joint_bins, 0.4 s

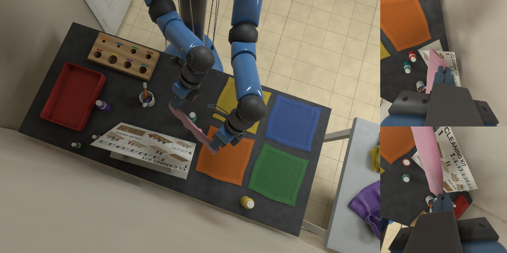R joints -36 43 79 -31 -110 -31, 624 49 407, 40 -31 -86, 69 -52 50, 4. L joints 6 45 74 20 -96 54, 744 207 406, 40 -30 -87, 70 -52 50, 6. Torso joints 839. Base. Camera 832 134 1188, -17 -3 -98, -16 99 0

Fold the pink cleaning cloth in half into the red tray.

128 128 129 128 127 127 4 128 128 130 128 127 129 20 127 128 128 128
